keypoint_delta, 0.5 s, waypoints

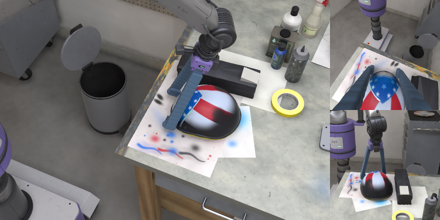R 21 1238 868, -30 95 3, 12 0 99, 116. Camera 2094, 0 82 57, 100 0 0

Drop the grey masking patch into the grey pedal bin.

R500502499504501526500500476
